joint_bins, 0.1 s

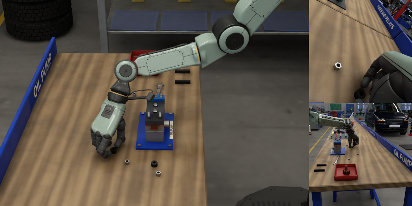R joints -11 32 48 32 -58 -61, 688 227 820, 0 0 -100, 50 87 0, 14, tips 22 33 128, 23 80 130, 8 52 89, -14 48 80. Torso joints 759. Base. Camera 471 1494 1859, 5 -83 -56, -100 -5 -2

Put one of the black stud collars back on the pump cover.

128 128 127 128 128 128 31 128 128 128 128 128 128 128 128 128 128 128 128 128 128 128 128
